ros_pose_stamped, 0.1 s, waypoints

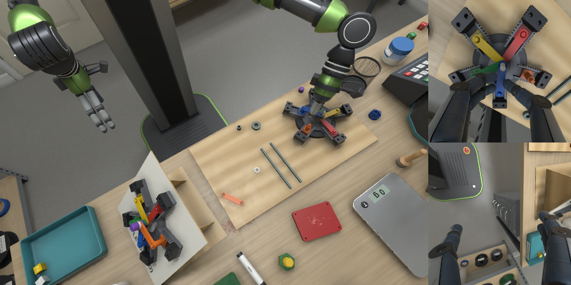R 192 -221 160, 29 0 -96, 96 0 29, 126, tips 0 -75 146, 12 74 147, -12 74 147. L 472 329 78, -1 2 -100, 50 -86 -3, 9, tips 0 14 145, 12 -12 147, -12 -13 147. Base. Camera 685 -86 697, -40 15 -90, 50 86 -8
right_pose: {position: {x: 0.1916, y: -0.2210, z: 0.1595}, orientation: {x: 0.700, y: 0.699, z: 0.105, w: 0.105}}
right_gripper: {position: 0.1261}
right_thumb: {thumb_x: 0.0000, thumb_y: -0.0749, thumb_z: 0.1456}
right_index: {index_x: 0.0115, index_y: 0.0737, index_z: 0.1467}
right_middle: {middle_x: -0.0115, middle_y: 0.0737, middle_z: 0.1467}
left_pose: {position: {x: 0.4723, y: 0.3291, z: 0.0782}, orientation: {x: -0.965, y: -0.260, z: 0.003, w: 0.013}}
left_gripper: {position: 0.0092}
left_thumb: {thumb_x: 0.0000, thumb_y: 0.0139, thumb_z: 0.1453}
left_index: {index_x: 0.0115, index_y: -0.0123, index_z: 0.1466}
left_middle: {middle_x: -0.0115, middle_y: -0.0126, middle_z: 0.1465}
base: {forward: 0.0000, left: 0.0000, turn_left: 0.000}

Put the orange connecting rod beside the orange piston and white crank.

right_pose: {position: {x: 0.1916, y: -0.2208, z: 0.1595}, orientation: {x: 0.699, y: 0.698, z: 0.109, w: 0.110}}
right_index: {index_x: 0.0115, index_y: 0.0736, index_z: 0.1468}
right_middle: {middle_x: -0.0115, middle_y: 0.0736, middle_z: 0.1468}
left_pose: {position: {x: 0.4729, y: 0.3293, z: 0.0836}, orientation: {x: -0.965, y: -0.260, z: 0.003, w: 0.013}}
left_gripper: {position: 0.0099}
left_thumb: {thumb_x: 0.0000, thumb_y: 0.0149, thumb_z: 0.1460}
left_index: {index_x: 0.0115, index_y: -0.0125, index_z: 0.1462}
left_middle: {middle_x: -0.0115, middle_y: -0.0128, middle_z: 0.1465}
base: {forward: -0.0001, left: 0.0002, turn_left: 0.000}
